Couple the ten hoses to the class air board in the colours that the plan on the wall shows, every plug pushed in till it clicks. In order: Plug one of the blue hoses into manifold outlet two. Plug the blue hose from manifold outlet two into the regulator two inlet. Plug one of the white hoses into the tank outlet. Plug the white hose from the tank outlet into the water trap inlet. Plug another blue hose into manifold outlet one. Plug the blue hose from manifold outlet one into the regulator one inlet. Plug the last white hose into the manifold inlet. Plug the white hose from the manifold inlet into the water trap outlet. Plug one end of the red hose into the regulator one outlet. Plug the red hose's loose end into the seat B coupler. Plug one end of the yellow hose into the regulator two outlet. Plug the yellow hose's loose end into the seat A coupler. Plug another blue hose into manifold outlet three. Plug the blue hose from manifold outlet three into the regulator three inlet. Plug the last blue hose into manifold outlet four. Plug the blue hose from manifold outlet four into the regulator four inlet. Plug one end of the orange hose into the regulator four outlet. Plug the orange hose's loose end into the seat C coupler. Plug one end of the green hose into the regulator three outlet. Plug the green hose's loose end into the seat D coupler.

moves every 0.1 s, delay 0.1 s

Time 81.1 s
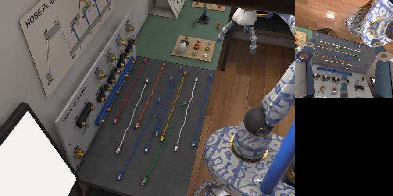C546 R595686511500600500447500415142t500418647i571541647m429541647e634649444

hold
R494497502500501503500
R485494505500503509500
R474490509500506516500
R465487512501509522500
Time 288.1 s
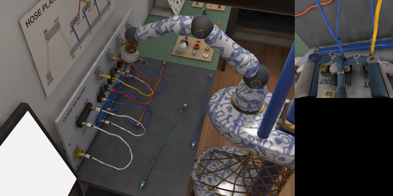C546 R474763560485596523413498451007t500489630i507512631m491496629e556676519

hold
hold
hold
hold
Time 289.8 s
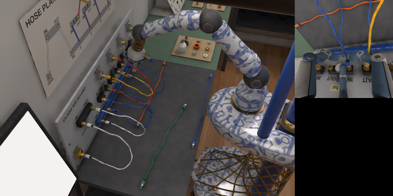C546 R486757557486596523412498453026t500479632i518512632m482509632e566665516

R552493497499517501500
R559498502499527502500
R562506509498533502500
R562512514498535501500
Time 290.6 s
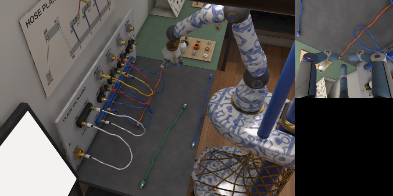C546 R532762564499596527405491528027t500478633i518511632m481511633e585652509

R559518521501536502500
R559518520501535502500
R559519521502535501500
R559519521502535501500
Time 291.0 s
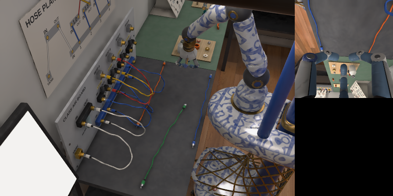C546 R561771573510596525436487576027t500478633i518511632m481511633e587652512

R559519520502535501500
R557521519503533501500
R550527517502525500500
R541533515501516500500
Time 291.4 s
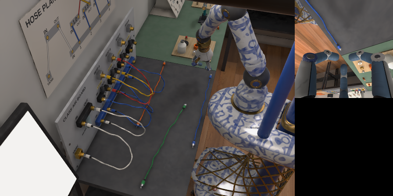C546 R585781580519596521477484596027t500478633i518511632m481511633e582655520

R528536510501508500500
R516536505
R507531502
R503524501
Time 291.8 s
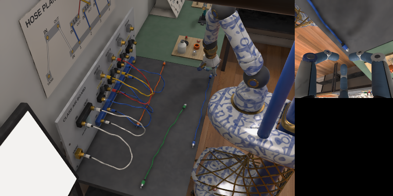C546 R593796583521596520484483597027t500478633i518511632m481511633e576664533

R501513500
R500505499
hold
hold
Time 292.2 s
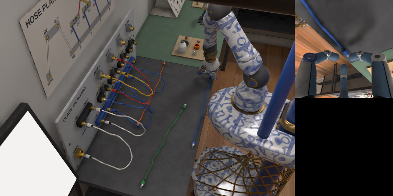C546 R593799583521596521483483597027t500478633i518511632m481511633e575666536

hold
hold
R499499500
R499499501
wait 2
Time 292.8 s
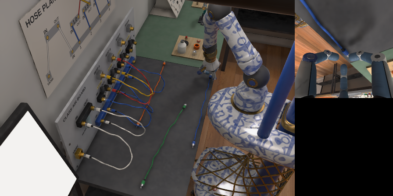C546 R593799583521596521483483597027t500478633i518511632m481511633e575666535

hold
R500501500
R500503500
R499505500
R499506500
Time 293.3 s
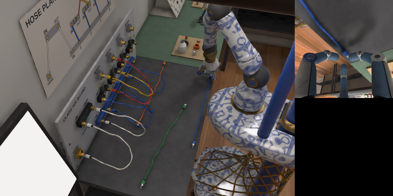C546 R593800583521596521483483597027t500478633i518511632m481511633e574667536

R499506500
R499505501
R500505501
R500505500
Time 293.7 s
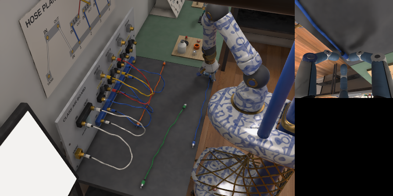C546 R592803584521596521483483597027t500478633i518511632m481511633e573669538

R500505500
R500504500
R500504500
R500504500
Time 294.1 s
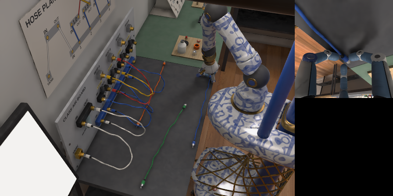C546 R592805584521596521483483597027t500478633i518511632m481511633e572670539

R500505500
R500505500
R500499500
hold
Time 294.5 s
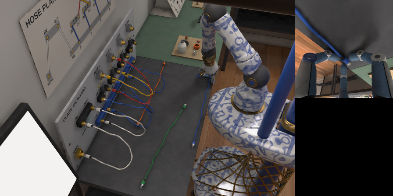C546 R592806583521596520483483597026t500480631i518511632m481511633e572671540

hold
hold
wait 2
R500501500500499500500t500504500i497498500m504498500
R501501500500498500500t500505500i496497500
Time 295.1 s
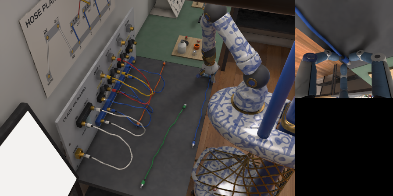C546 R592806584520596521483483597026t500480632i518511632m482510633e572671540

R501502500m504498500
Rt500504500i496497500m504497500
Ri498499500m504497500
Rt500498501i501500500m505498500
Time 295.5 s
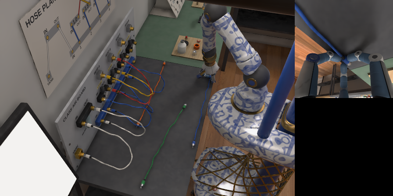C546 R593806583520596521482483597016t500485632i515508633m486507633e572671540

Rm505498500
Rt500505497i492495495m509496494
Rt500512493i483490488m516492486
Rt500516489i477487481m521489479
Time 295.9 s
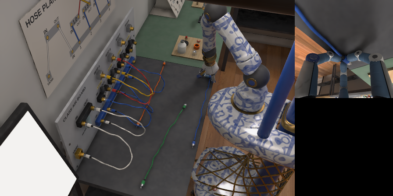C546 R593806583520596521482483597011t500487631i514508632m489503632e572671540

R500497500t500513492i479488484m519492484
R500493500t500508495i484489489m513498491
R500488500
R500485500
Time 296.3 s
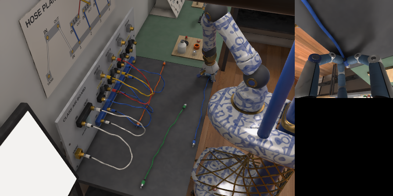C546 R593804583520596521482483597007t500490630i510511631m491497629e573670539

R500482501
R500482500
R500488500
hold
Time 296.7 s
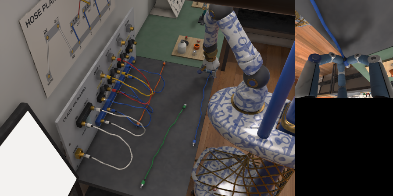C546 R593797583520596521482483597007t500490630i510511631m491497629e576664534

hold
hold
R500489500
R498476499
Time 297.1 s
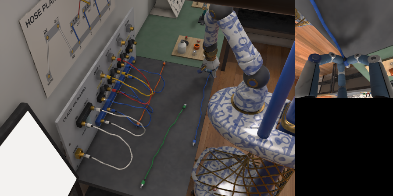C546 R593795584520596521482483597007t500490630i510511631m491497629e577663533

R494465496500499500500
R489459492500496500500t500509494i485486487m515499489
R482454487500489500500t500511493i484485485m517498488
R475450483499482500500t500512492i482484483m518497486
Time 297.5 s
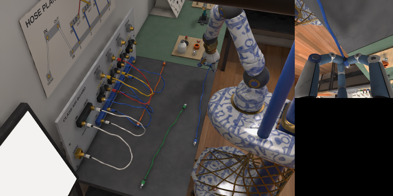C546 R588779580518596523474482595007t500490630i509512631m491497629e586653518

R470449480499477500500m518497485
R468450478499474500500i483483483
R465452478499472500500
R461455480498472500500
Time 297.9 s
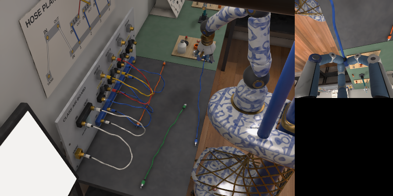C546 R575757572508596527442483580006t500490630i508512631m491497629e610645508

R452464485498473500500
R444476491498473501500
R439492500498473500500
R437504507498472500500
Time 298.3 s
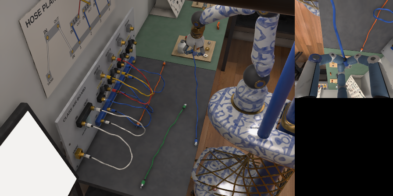C546 R553747568498597525416485552006t500490630i508512631m491497629e607645507

R437513512498472501500
R439517513498472501500
R439518514499472501500
R439520515499472501500
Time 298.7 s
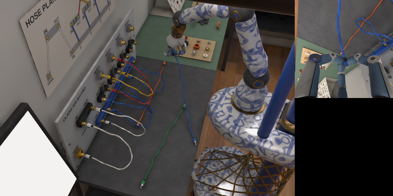C546 R527753573490597520402487516006t500490630i508512631m491497629e584653511

R443524518498472502500
R448530521498473501500
R458539525499474501500i485482483m519498485
R468546528499476501500
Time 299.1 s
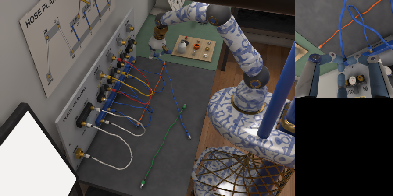C546 R507763580485598513402487482006t500490630i508512631m491497629e571662521

R480548530499484502500
R488546529500492502500
R489541525
R487533521500499501500
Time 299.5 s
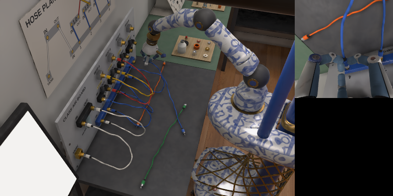C546 R498784593482598509408487463006t500490630i508512631m491497629e560682538

R484522516
R483513511
R489506505t500510493i487482486m517499487
Rt500509494i489483488m516500489
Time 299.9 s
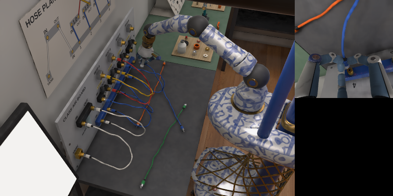C546 R492790598482598508408486463006t500490630i508512631m491497629e557691543

Rt500507495i491484490m514501491
hold
hold
R497500502500496498500
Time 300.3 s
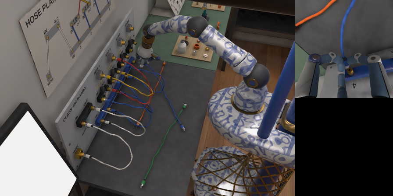C546 R492790598482598508408486463007t500490630i509511631m491497629e556692543

R493500503499493496500
R493501503498495496500
R495500502
R496499502
